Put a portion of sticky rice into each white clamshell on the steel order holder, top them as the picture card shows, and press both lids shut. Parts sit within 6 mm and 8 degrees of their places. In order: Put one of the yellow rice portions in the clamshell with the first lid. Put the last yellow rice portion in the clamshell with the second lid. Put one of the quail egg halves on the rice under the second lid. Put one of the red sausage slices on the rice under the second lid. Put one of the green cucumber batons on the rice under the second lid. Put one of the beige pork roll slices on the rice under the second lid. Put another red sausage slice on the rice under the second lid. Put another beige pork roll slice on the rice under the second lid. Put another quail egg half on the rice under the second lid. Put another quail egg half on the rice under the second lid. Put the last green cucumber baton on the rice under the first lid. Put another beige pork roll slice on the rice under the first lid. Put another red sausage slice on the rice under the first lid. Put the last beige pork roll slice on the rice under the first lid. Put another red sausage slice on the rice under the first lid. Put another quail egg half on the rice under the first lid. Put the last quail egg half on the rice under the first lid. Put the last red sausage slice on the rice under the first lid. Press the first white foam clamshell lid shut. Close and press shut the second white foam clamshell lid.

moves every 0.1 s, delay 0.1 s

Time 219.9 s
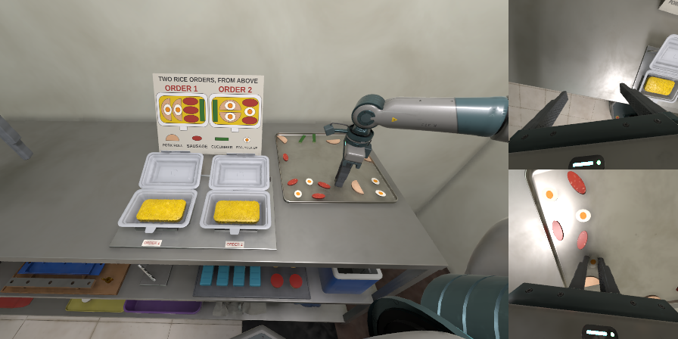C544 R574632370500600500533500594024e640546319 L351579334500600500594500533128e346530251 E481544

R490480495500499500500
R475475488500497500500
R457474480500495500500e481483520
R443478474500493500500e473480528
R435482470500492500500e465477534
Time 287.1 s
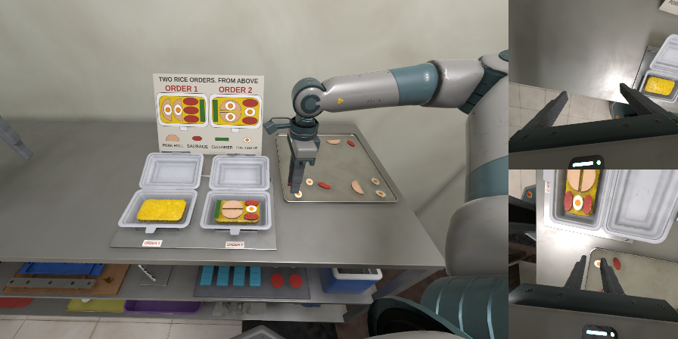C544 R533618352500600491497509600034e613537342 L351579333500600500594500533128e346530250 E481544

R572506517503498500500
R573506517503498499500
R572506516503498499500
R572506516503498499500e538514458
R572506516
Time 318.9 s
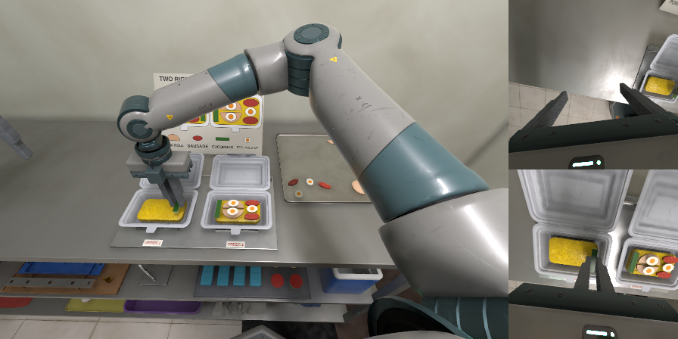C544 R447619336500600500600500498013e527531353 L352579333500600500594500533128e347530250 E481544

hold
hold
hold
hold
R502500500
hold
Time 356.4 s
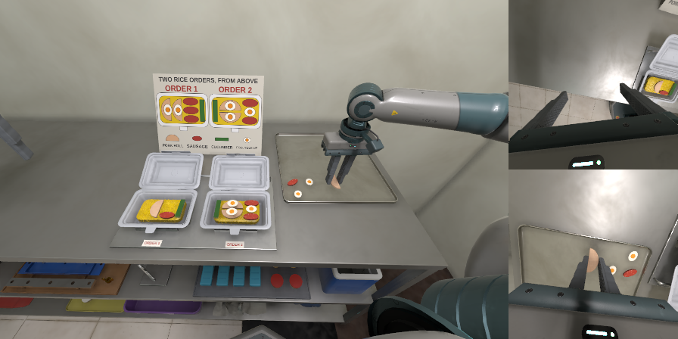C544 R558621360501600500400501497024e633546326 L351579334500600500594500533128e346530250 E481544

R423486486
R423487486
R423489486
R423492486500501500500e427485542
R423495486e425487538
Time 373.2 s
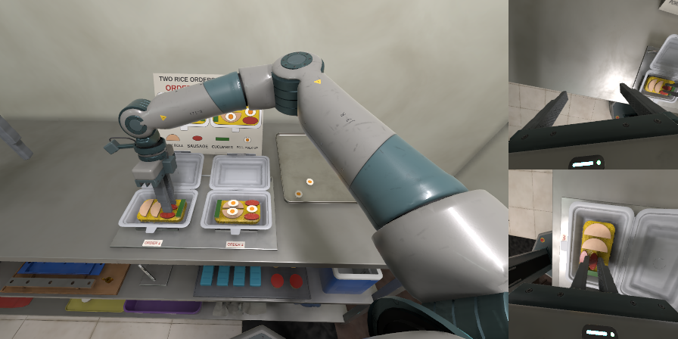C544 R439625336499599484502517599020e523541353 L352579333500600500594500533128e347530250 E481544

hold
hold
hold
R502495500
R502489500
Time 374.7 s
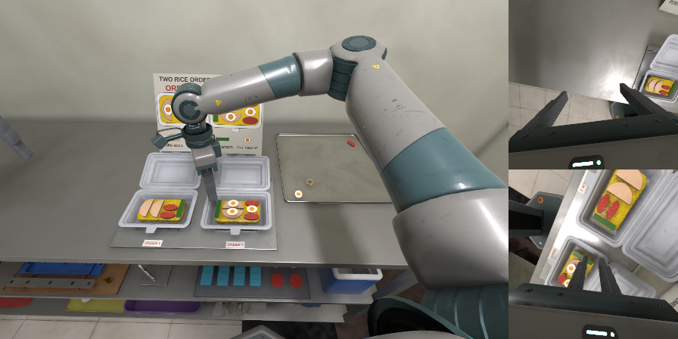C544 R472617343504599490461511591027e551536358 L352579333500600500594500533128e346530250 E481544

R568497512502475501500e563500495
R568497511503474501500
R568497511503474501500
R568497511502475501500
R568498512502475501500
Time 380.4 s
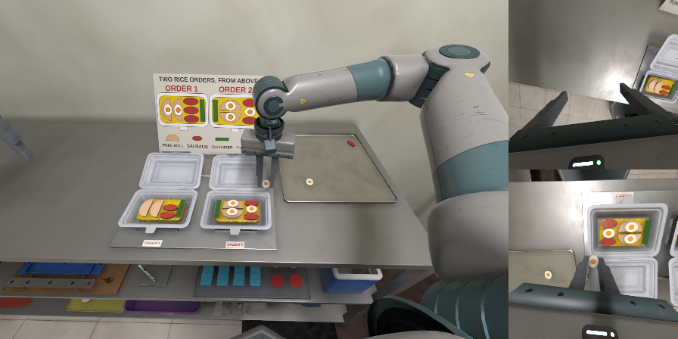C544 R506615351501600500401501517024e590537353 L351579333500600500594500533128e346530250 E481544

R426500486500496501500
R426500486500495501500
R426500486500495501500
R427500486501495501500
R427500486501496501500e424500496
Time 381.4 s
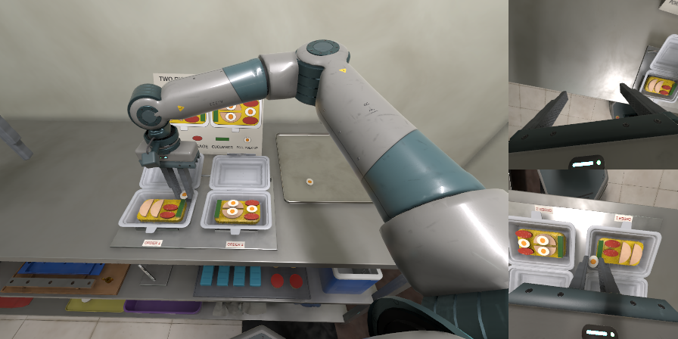C544 R445616340501600499400501504024e525538354 L352579333500600500594500533128e346530250 E481544

R452506491
R469509494
R485508497
hold
hold
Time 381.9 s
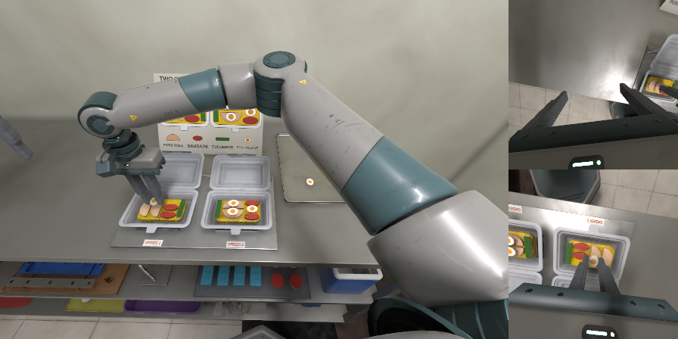C544 R430618337501600500400501501024e513540349 L352579333500600500594500533128e347530250 E481544

R501499500500500501500
hold
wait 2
R501499499
hold
hold
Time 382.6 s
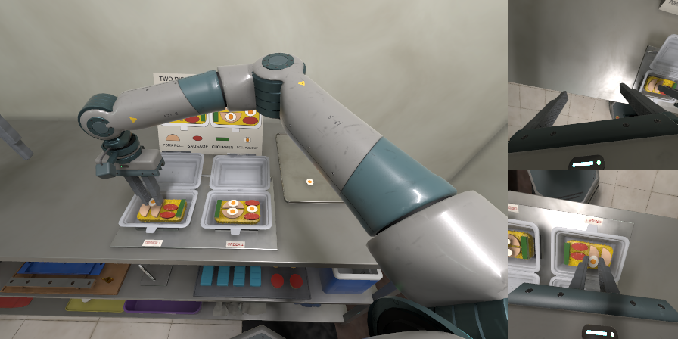C544 R429619337500600500400500501024e513541349 L352579333500600500594500533128e347530250 E481544

R502499499
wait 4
R501501499
R501504499
R502508499
R502512499
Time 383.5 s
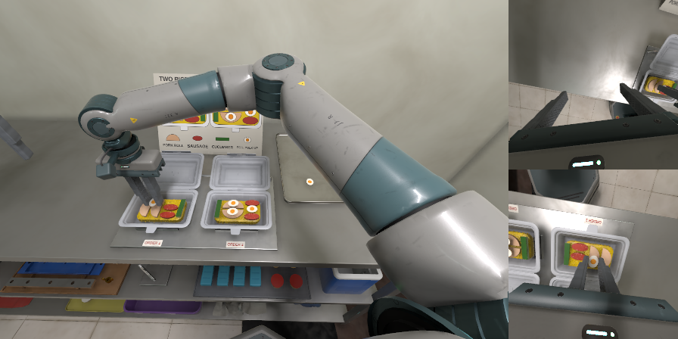C544 R429619337500600500400500501024e513541350 L352579333500600500594500533128e347530250 E481544

R502511499
R501509500
R501505500
R501503499
hold
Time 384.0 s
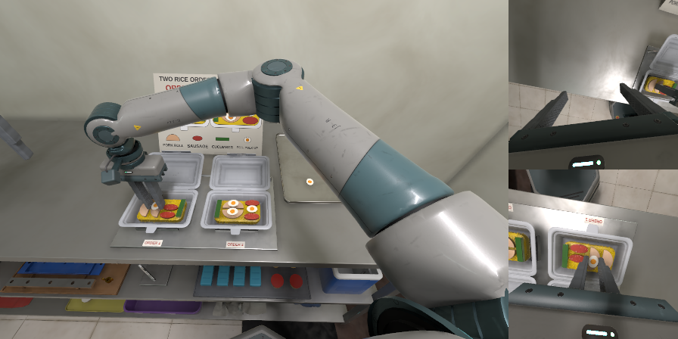C544 R429623337500600500400500501024e513544350 L352579333500600500594500533128e347530250 E481544

hold
hold
R501499500500500500506
hold
hold
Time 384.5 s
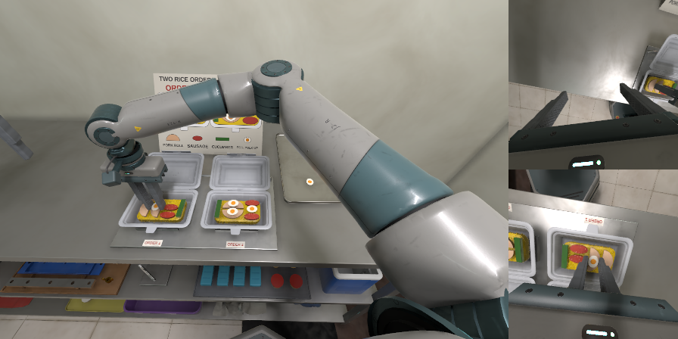C544 R429624337500600500400500501030e513544350 L352579333500600500594500533128e347530250 E481544

hold
R502498499
R502492499
R506485500500501500500
R519481504500506500500
R536481509500512500500
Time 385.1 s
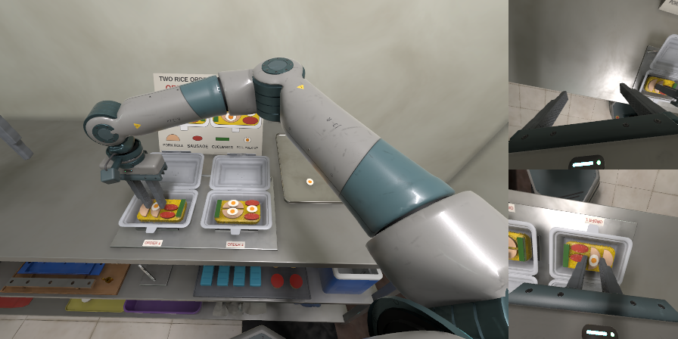C544 R430621337500600500400500502030e513543350 L352579333500600500594500533128e347530250 E481544

R551485513500518500500e548486515
R560489515500522500500e557487516
R564493516500525500500e559489514
R566495516500526500500e562491512
R566495516500527500500
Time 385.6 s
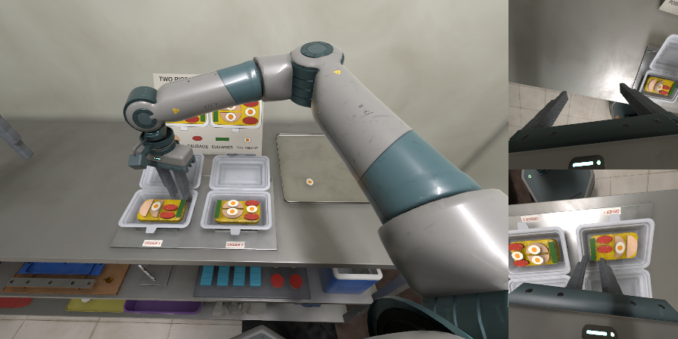C544 R450617342499600500404499528030e531537355 L352579333500600500594500533128e346530250 E481544

R567496516499527499500
R567495516499527499500
R567496516499527499500
R567496516500527500500
R567496516500527500500e565498494
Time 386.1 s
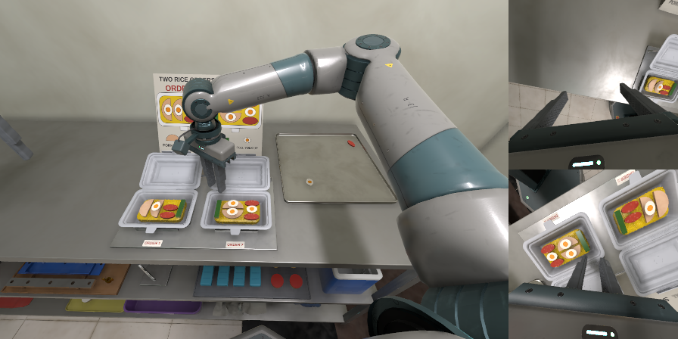C544 R478615350500600500423500563030e562535358 L352579333500600500594500533128e346530250 E481544

R567496516500527499500e564497491
R566496517500526499500e562498488
R566496517500526499500e562499485
R567497517500527500500e562503482
R567497516500527500500e561503479
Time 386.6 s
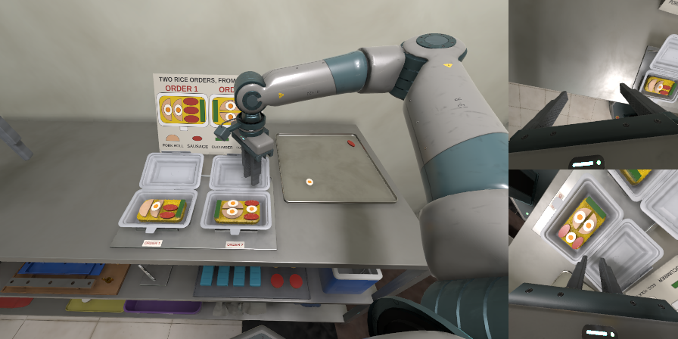C544 R503614357500600500450500587030e588534353 L352579333500600500594500533128e346530250 E481544

R567499516500527500500e559506477
R566503516499527499500e556509476
R565508516500527499500e553512475
R564514516500527499500e551516474
R563519516500526500500e547516473
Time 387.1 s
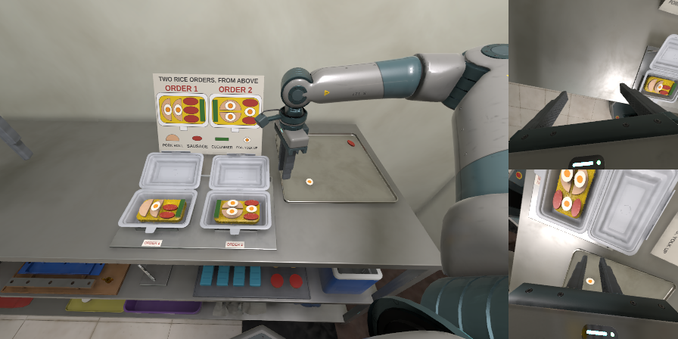C544 R526615363500600500482500598030e607536345 L351579333500600500594500533128e346530250 E481544

R561523515500527500500
R557525514500525500500
R542524509500519499500
R524521505
R510513501
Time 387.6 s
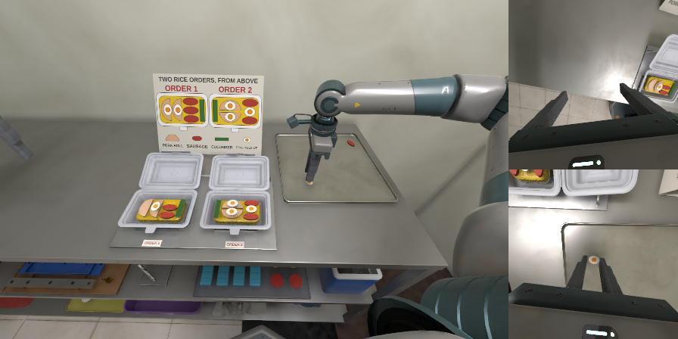C544 R547624369499600500514501599030e624543335 L351579333500600500594500533128e346530250 E481544

R503506500
hold
hold
hold
R500502499500500500509
R500505499
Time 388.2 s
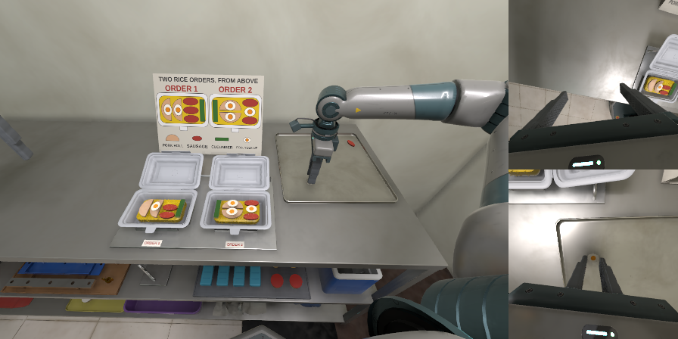C544 R549627369500600500516500599030e625545334 L351579333500600500594500533128e346530250 E481544

R500510500
R500513500501501500500
R500513500
R500510499
R500506499
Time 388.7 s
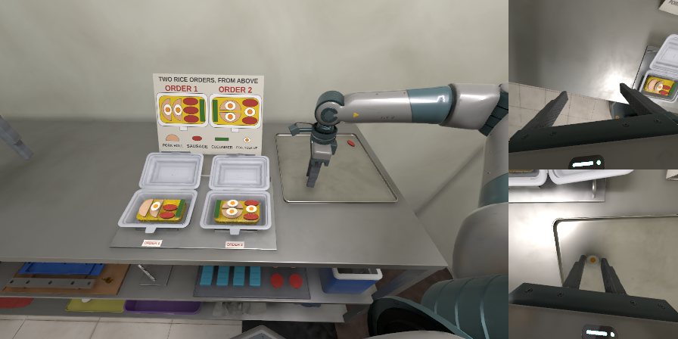C544 R549631369500600500517500599039e625546335 L351579333500600500594500533128e346530250 E481544

hold
hold
hold
R501499499500500501497
R501499499500500501496
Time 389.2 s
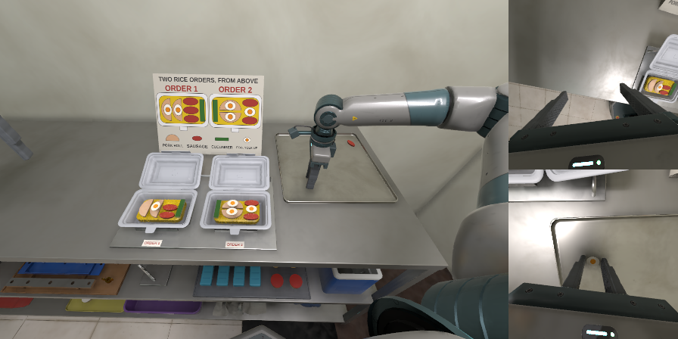C544 R549633369500600500517500599038e625547335 L351579333500600500594500533128e346530250 E481544

hold
R500499499500500500497
hold
R500499499500500500497
hold
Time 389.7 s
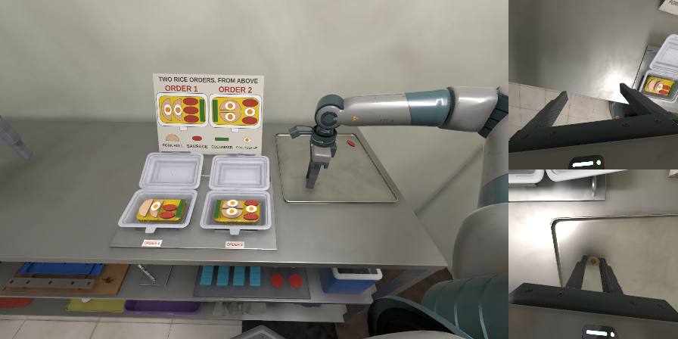C544 R549632369500600500517500599031e625547335 L351579333500600500594500533128e346530250 E481544

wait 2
R500493499
R498486499
R489474497e492486505
R477465493500499500500
R462461489500498499500
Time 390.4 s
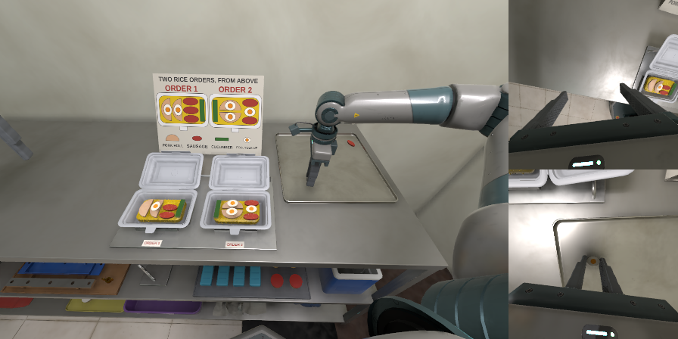C544 R548629369499600500517500599031e625546335 L351579333500600500594500533128e346530250 E481544

R449463486
R440468483500497499500
R435474482e446479530
R432481481500497500500e442480529
R430487481e437483528
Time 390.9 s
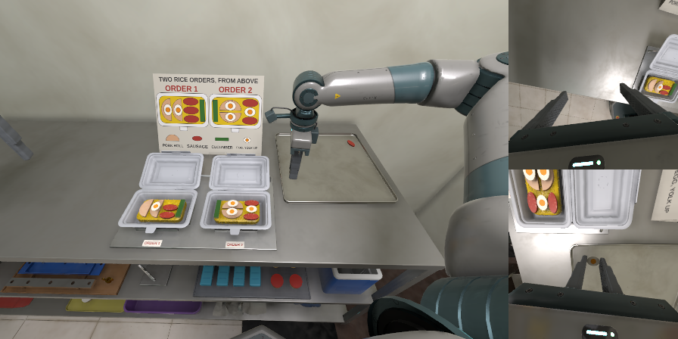C544 R529616364501600500514500599031e611537343 L351579334500600500594500533128e346530250 E481544

R429493481500498501500e434488526
R429498481500498501500e432492524
R429500480499497501500e430495521
R429501480e429498518
R429501480500497501500e428498514
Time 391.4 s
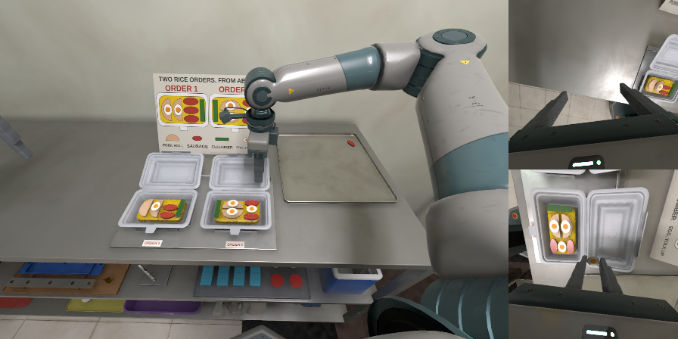C544 R502613357501600500511500599031e585532353 L351579333500600500594500533128e346530250 E481544

R429502480e427500510
R430502480500498501500e427501506
R430502481500498501500
R430501481500497501500
R429501481
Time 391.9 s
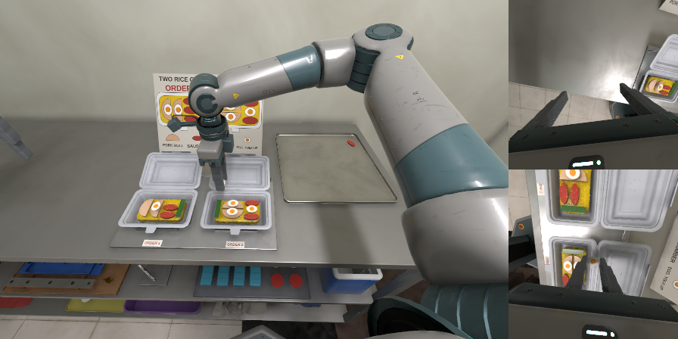C544 R474614350501600500508500600031e557531357 L352579333500600500594500533128e346530250 E481544

R429502481501497501500
R429502480
R430502480501497501500
R430501481e430507480
R431503481500498501500e432509477
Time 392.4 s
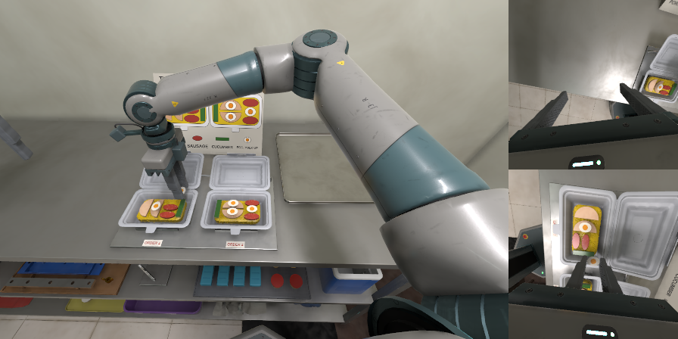C544 R445615342501600500505500600031e528533354 L352579333500600500594500533128e346530250 E481544

R434505482500498501500
R453508487
R473509492
R491507498
hold
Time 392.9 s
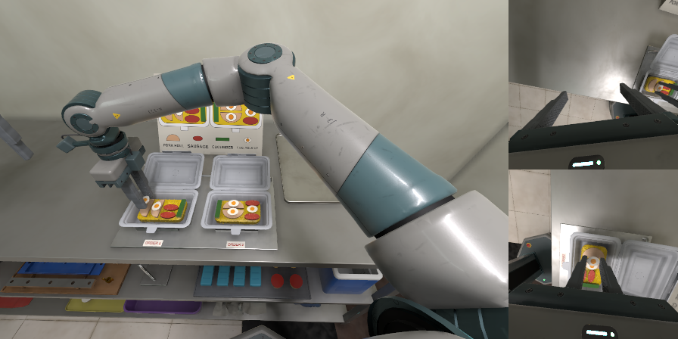C544 R423618336501600500502500600031e507537346 L352579333500600500594500533128e347530250 E481544

R501501500
hold
hold
R501502499
R501504499
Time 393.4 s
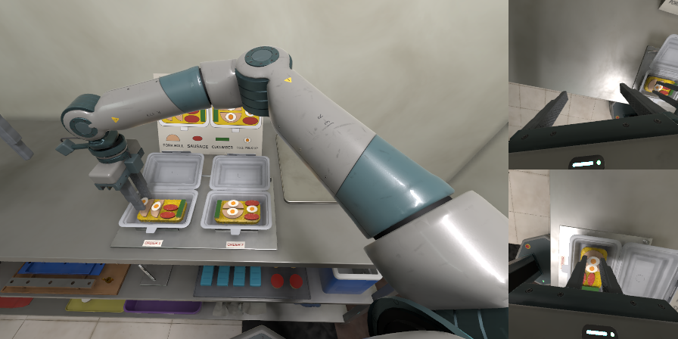C544 R422619336500600500502500600031e506537345 L352579333500600500594500533128e347530250 E481544

R501509500
R501512500
R501512500
R501509499
R501505499
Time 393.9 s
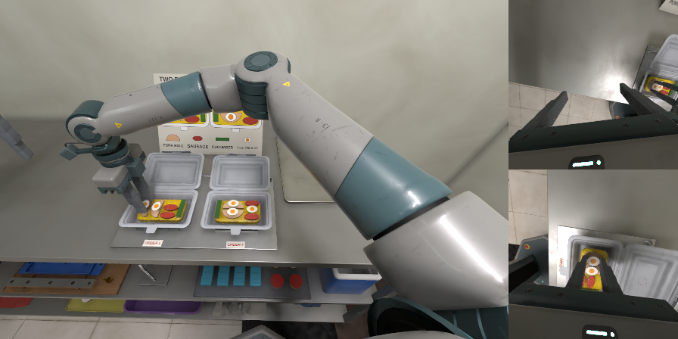C544 R422623336500600500502500600031e506540346 L352579333500600500594500533128e347530250 E481544

hold
hold
hold
R501499500500500500506
hold
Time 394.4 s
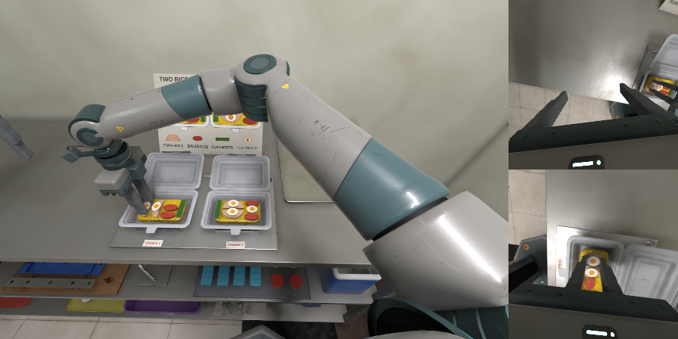C544 R422624336500600500502500600031e506541346 L352579333500600500594500533128e347530250 E481544

hold
R501499499
R501498499
R502492499
R506485501
R520479508500503500500
R537477517500506500500
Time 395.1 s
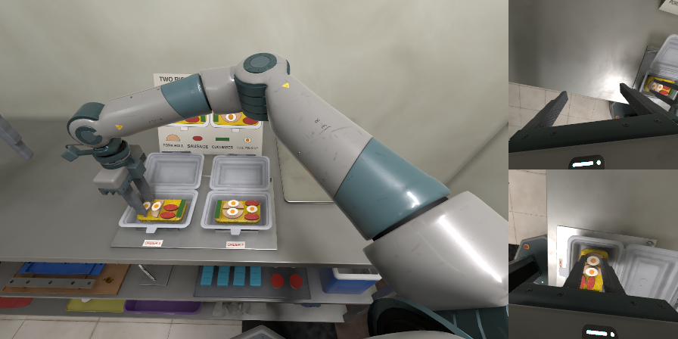C544 R422622336500600500502500600037e506540346 L352579333500600500594500533128e347530250 E481544

R553480525500509500500
R563484530500511500500
R568487532500513500500
R570488532500514500500e567488516
R571488532500514500500
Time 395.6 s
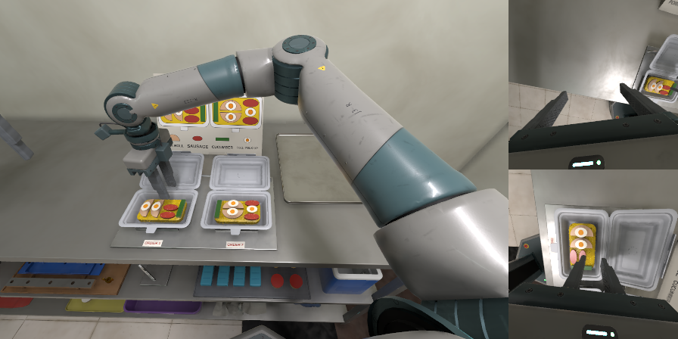C544 R441615346500600500514500599037e525534353 L352579333500600500594500533128e346530250 E481544

R571488532500514500500
R571488533499513499500
R571490533499513499500
R571490533499513499500
R571490533500514500500e565495496
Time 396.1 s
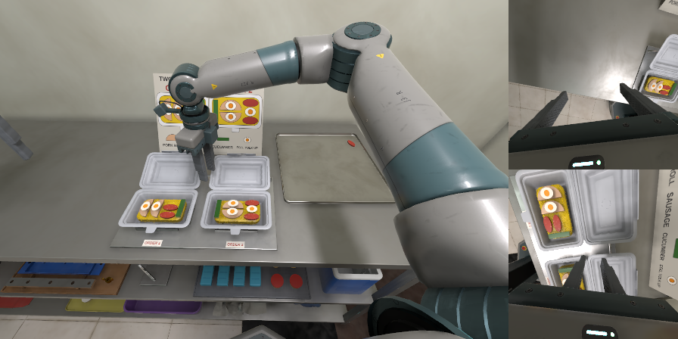C544 R470611361499600500534500594037e558530357 L352579333500600500594500533128e346530250 E481544

R571490533500514500500e564496493
R571491533500514499500
R572493533500514499500
R572495533500514499500
R572498533500514499500
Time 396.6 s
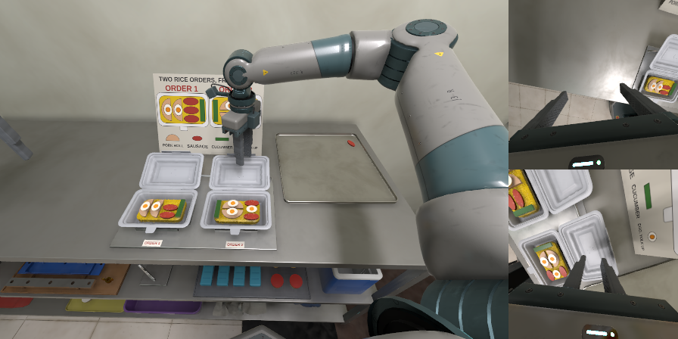C544 R495608373499600500549500587037e578529354 L352579333500600500594500533128e346530250 E481544

R571500533500513500500
R571502533500513500500e548509484
R571505533500513500500e543509484
R571508533500514499500
R570510532501514499500
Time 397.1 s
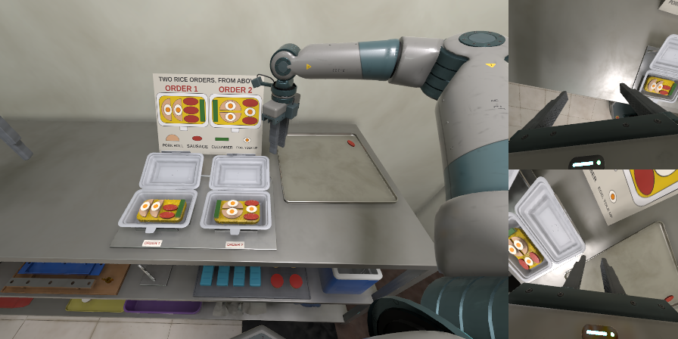C544 R522608386499600500564501577037e599533348 L351579333500600500594500533128e346530250 E481544

R570512533501514499500
R570513533501514499500
R570513532500514500500
R570513532500514500500e521512489
R570513532501513500500e517510491
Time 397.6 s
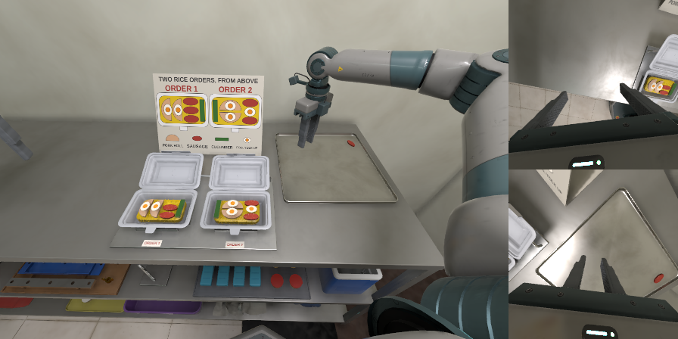C544 R549613400500600500578501563037e613538342 L351579333500600500594500533128e346530250 E481544

R570513533501513499500e512508493
R570514532501513499500
R570513533501514499500
R570514532501514499500
R569513532501514499500
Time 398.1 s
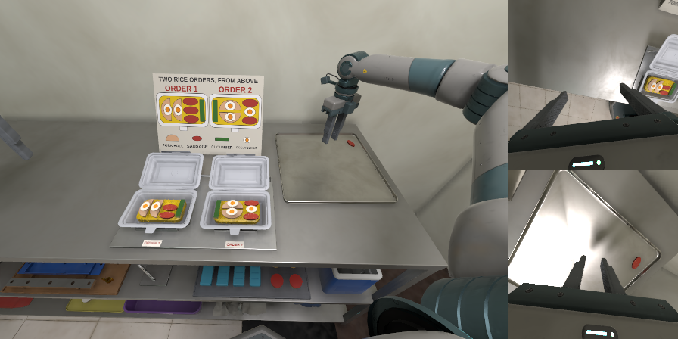C544 R576618413499600500588501548037e619542339 L351579333500600500594500533128e346530250 E481544

R566514531501513499500
R560514529501512499500
R546515522501509499500
R529514514501506499500
R515510507
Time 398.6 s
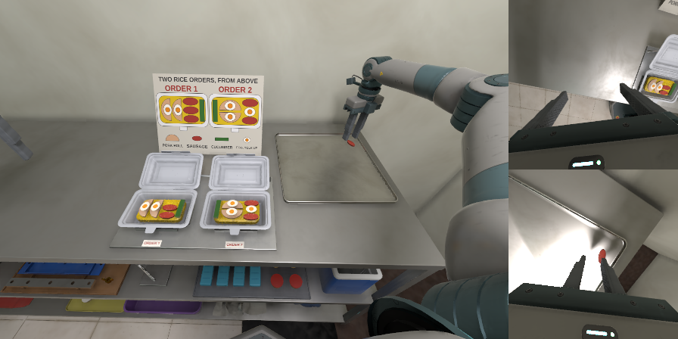C544 R601624425499600499595501532037e616548341 L351579333500600500594500533128e346530250 E481544

hold
hold
hold
hold
hold
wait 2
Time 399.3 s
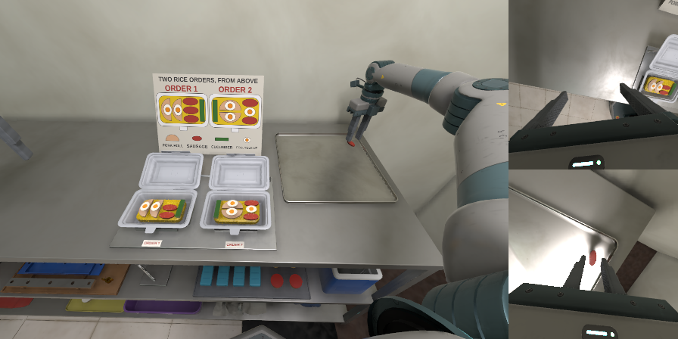C544 R605627427500600500596500530037e615549342 L351579333500600500594500533128e346530250 E481544

hold
R498498499
hold
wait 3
R500501498500500501492
R500504498500499501500
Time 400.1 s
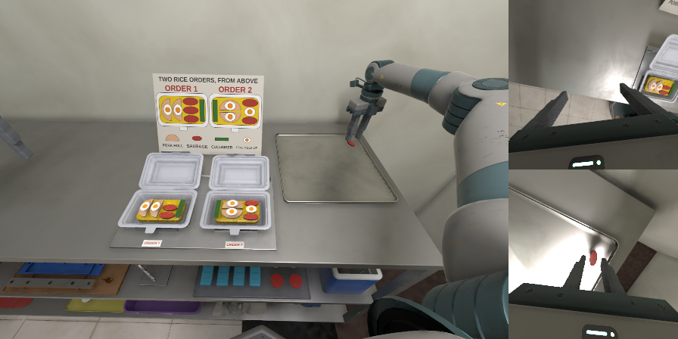C544 R605627427500600500596500530037e614549342 L351579333500600500594500533128e346530250 E481544

R500510499
R499513499500499500500
R499513499
R499510499
R500506499
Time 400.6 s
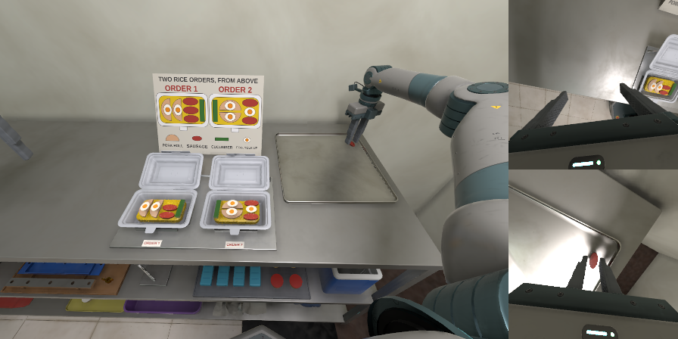C544 R605631427500600500595500531029e614551343 L351579333500600500594500533128e346530250 E481544

hold
hold
hold
hold
R499499499500500500497
hold
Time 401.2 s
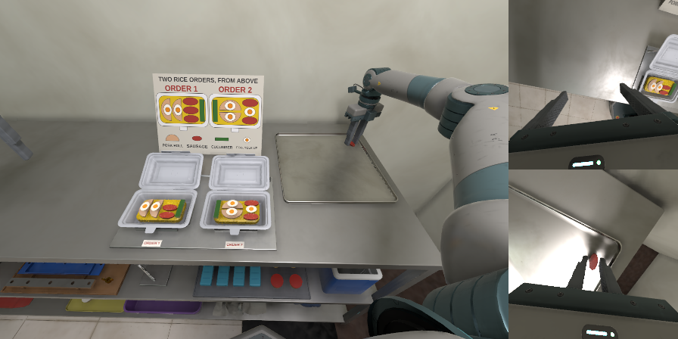C544 R605633427500600500595500531029e614552343 L351579333500600500594500533128e346530250 E481544

R499499499500500500497
R500498498
R500498498500500500497
hold
hold
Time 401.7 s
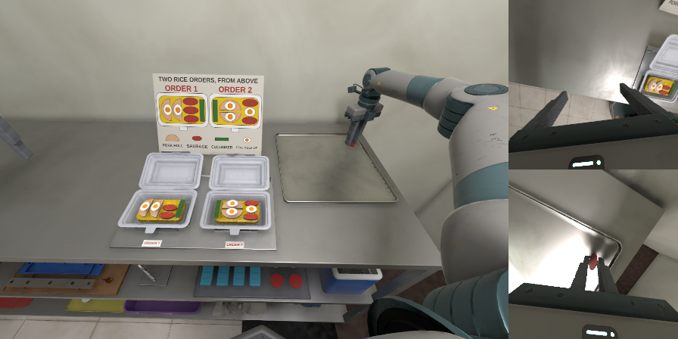C544 R605633427500600500595500531021e614552343 L351579333500600500594500533128e346530250 E481544

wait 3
R500492499
R497485497501499500500
R484476491501496500500
R469472483500493500500e508480492
R453472475500490500500e509479492
